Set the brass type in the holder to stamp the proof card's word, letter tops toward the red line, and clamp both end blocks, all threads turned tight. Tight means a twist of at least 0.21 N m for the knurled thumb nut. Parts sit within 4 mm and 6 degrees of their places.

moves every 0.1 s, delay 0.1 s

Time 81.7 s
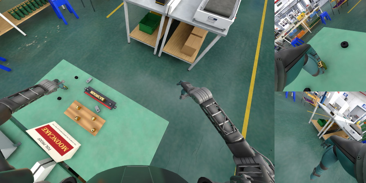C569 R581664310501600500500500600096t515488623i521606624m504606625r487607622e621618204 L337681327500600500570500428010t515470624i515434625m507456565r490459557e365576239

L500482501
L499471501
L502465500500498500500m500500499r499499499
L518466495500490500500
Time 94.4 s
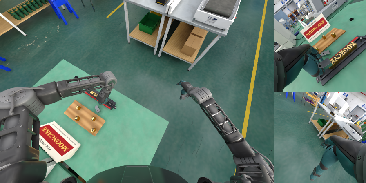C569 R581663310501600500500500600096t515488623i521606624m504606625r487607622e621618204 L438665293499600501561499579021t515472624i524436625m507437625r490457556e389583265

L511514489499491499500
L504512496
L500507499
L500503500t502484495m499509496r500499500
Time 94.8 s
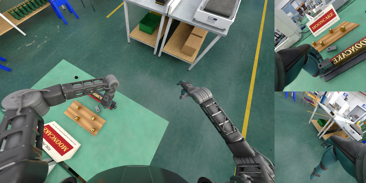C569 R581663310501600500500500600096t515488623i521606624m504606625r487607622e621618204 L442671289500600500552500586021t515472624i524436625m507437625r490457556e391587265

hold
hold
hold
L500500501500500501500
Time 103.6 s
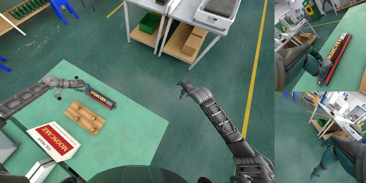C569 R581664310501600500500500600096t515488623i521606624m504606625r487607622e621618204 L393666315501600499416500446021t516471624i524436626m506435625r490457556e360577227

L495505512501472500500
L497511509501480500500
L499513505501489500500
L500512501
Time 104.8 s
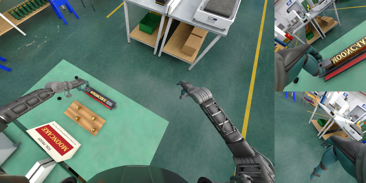C569 R581664310501600500500500600096t515488623i521606624m504606625r487607622e621618204 L390672321500600500449500414021t516471624i524436626m506435625r490457556e360577227

L501503500
L500504500
L500505500
L499505500
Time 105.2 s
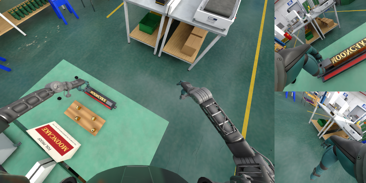C569 R581664310501600500500500600096t515488623i521606624m504606625r487607622e621618204 L391674320505600498449501414021t516471624i524436626m506435625r490457556e360578228

L500503500
L500501500
hold
L501500500
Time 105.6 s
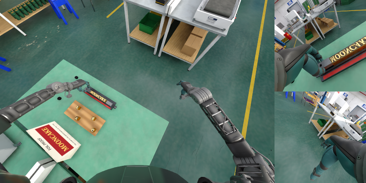C569 R581664310501600500500500600096t515488623i521606624m504606625r487607622e621618204 L391675320505600498449501414021t516471624i524436626m506435625r490457556e360579228

L501501501
L500501501e501498504
L500502500
L500503500
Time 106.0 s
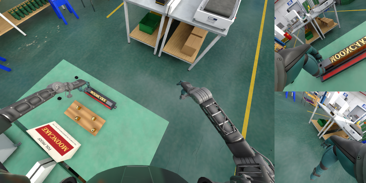C569 R581664310501600500500500600096t515488623i521606624m504606625r487607622e621618204 L391676320505600498449501414021t516471624i524436626m506435625r490457556e361579229

L500505499
L500505500
L500505500
L500505500
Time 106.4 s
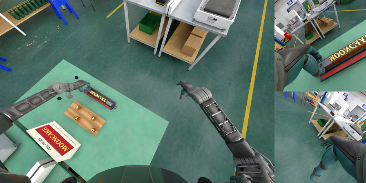C569 R581664310501600500500500600096t515488623i521606624m504606625r487607622e621618204 L391678320505600498449501414021t516471624i524436626m506435625r490457556e361579229

L500505500
hold
hold
Lt502484495m500505498
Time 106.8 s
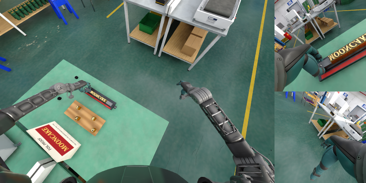C569 R581664310501600500500500600096t515488623i521606624m504606625r487607622e621618204 L391680321505600498449501414021t516472624i524436626m506436624r490457556e361580230

Lt501493499i499504499m500502500
L500499500t500501500i500499500m500499500
L500497500t500502500i500497500m500497500
L500492500t500504500i500495500m500495500
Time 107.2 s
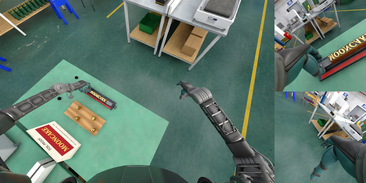C569 R581664310501600500500500600096t515488623i521606624m504606625r487607622e621618204 L391679320505600498449501414024t515473625i524434626m506434625r490457556e361580230

L500486500t500511499i500489499m500489500r500501503
L499481500t500509500i500491500m500492501r500502506
L500478500r500502507
L500479501t500501500r500501505
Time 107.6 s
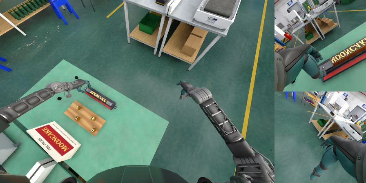C569 R581664310501600500500500600096t515488623i521606624m504606625r487607622e621618204 L391673320505600498449501414043t515483624i524424625m506425625r490459561e360578228

L500483501m500499500r500500504
L500490500r500500502
hold
Lr500500501
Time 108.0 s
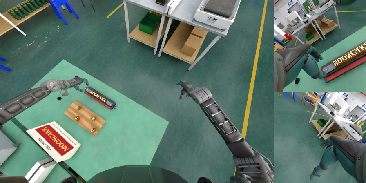C569 R581664310501600500500500600096t515488623i521606624m504606625r487607622e621618204 L391667320505600498449501414044t515483624i524424626m506424625r490459565e359575226

hold
B500500499
B500500491
B500500475
B500500457
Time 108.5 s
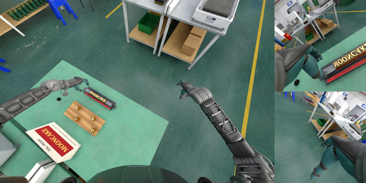C569 R581664310501600500500500600096t515488623i521606624m504606625r487607622e621618205 L391667320505600498449501414044t515483624i524424626m506424625r490459566e359575224

B500500444
B500500437
B500500435
B500500440
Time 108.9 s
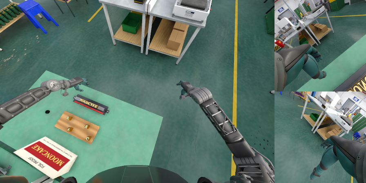C569 R581664310501600500500500600096t515488623i521606624m504606625r487607622e621618207 L391667320505600498449501414044t515483624i524424626m506424625r490459566e358575222

B500500451
B500500466
B500500483
hold
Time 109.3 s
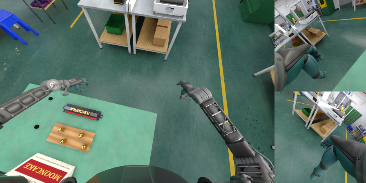C569 R581664310501600500500500600096t515488623i521606624m504606625r487607622e621618205 L391667320505600498449501414044t515483624i524424626m506423625r490459566e359575225

hold
hold
hold
L494500494500505500500
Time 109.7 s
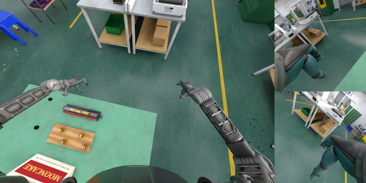C569 R581664310501600500500500600096t515488623i521606624m504606625r487607622e621618204 L391667320505600498449501414044t515483624i524424626m506423625r490459566e359575226

L486501488500512500500
L477501481500518501500
L472501476500524501500
L465501471500530501500
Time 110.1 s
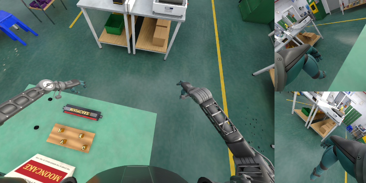C569 R581664311501600500500500600096t515488623i521606624m504606625r487607622e621618204 L384667314503600497433500426044t515483624i524424626m506423625r490459566e358575223

L460500466500535500500
L456500462500538500500
L454501460500540500500
L454501460499541501500
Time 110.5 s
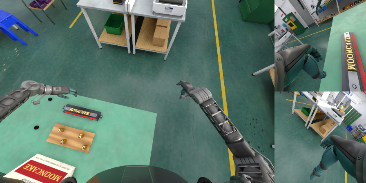C569 R581664310501600500500500600096t515488623i521606624m504606625r487607622e621618204 L367667300502600498405501469044t515483624i524424626m506423625r490459566e358576221

L454501460499541501500
L453501460500541500500
L453501459500541500500
L453501459499541501500
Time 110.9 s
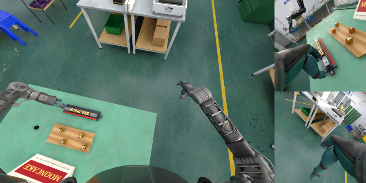C569 R581664310501600500500500600096t515488623i521606624m504606625r487607622e621618204 L347667282500600499404501529044t515483624i524424626m506423625r490459566e359578225

L453501460499541501500
L452501460499542500500
L452501459499542500500
L452501459499541501500
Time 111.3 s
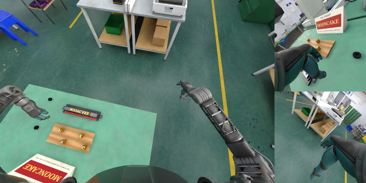C569 R581664311501600500500500600096t515488623i521606624m504606625r487607622e621618204 L327668265501600500437500578044t515483624i524424626m506423625r490459566e359579225

L453501460500540501500
L457503464500537501500
L463506469500533500500
L474514479500523500500
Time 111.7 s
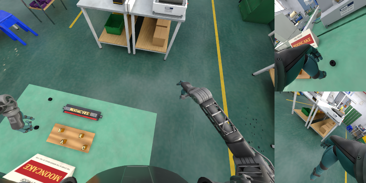C569 R581664310501600500500500600096t515488623i521606624m504606625r487607622e621618204 L309669249501600500488500599044t515483624i524424626m506423625r490459566e357576218

L485520488500513501500
L494520496500506501500
L498514499
L500508500
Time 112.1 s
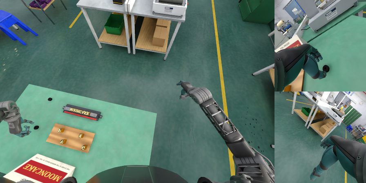C569 R581664310501600500500500600096t515488623i521606624m504606625r487607622e621618204 L303677244501600500505500600044t515483624i524424626m506423625r490459566e357577217

hold
L500501500
hold
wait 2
L501505500t500495500i500506500m500505500
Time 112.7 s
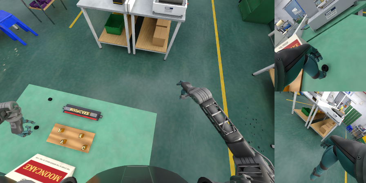C569 R581664310501600500500500600096t515488623i521606624m504606625r487607622e621618204 L303678244500600500505500600044t515483624i524424626m506423625r490459566e357579218

L501510500e503503507
L501514499t500495500i500506500m500505500
L500514500t500496500i500506500m500505500
L500512499t500496500i500506500m500505500
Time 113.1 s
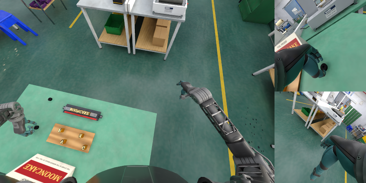C569 R581664311501600500500500600096t515488623i521606624m504606625r487607622e621618204 L303682244500600500505500600034t515478624i524429626m506428625r490459566e358580220

L500508500t500496500i500506500m500505500
L500504500t499496500i500506500m500505500
Lt499496500i500506500m500505500
Lt500501500i500501500m500505500
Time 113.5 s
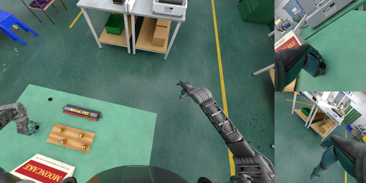C569 R581664311501600500500500600096t515488623i521606624m504606625r487607622e621618204 L303685244500600500505500600024t515474624i524436626m506435625r490459566e360583222

Lt500496499i499503499m500501499
Lt501489497i499506498m500503498r500500498
Lt502482495i499509497m500505497r500500497
Lt502481495i499510497m499507497r500500497
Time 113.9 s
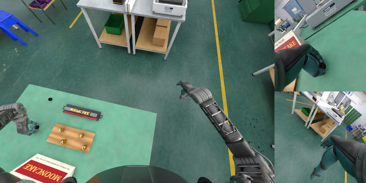C569 R581664310501600500500500600096t515488623i521606624m504606625r487607622e621618204 L303685244500600500505500600022t515474624i524438626m506437625r490459566e359583222

Lr500500497
L500500501r500500497
L500493501i498510497r500500497
L500484501r500500497
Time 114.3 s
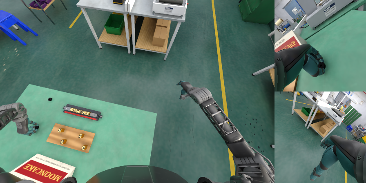C569 R581664310501600500500500600096t515488623i521606624m504606625r487607622e621618204 L303685244500600500505500600020t515472624i525438626m506437625r490459562e359583222

L499472500
L502466502500498500500r500499497
L515468510500491500500
L529475520500483500500
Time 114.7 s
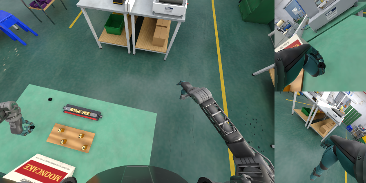C569 R581664310501600500500500600096t515488623i521606624m504606625r487607622e621618204 L304675245500600500504500600019t514472624i525438626m506437625r490459558e357576216

L541486529500477500500r500499499
L547495533500473500500
L550500534500471500500
L550501534500471499500
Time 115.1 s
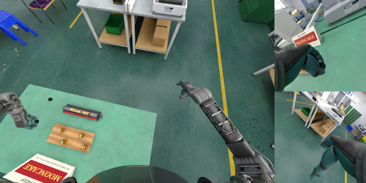C569 R581664310501600500500500600096t515488623i521606624m504606625r487607622e621618204 L319668255499600500473499596019t514472624i525438626m506437625r490458556e357574217

L550502534500471499500
L549501534501471499500
L545501531501473499500
L540502527500476500500
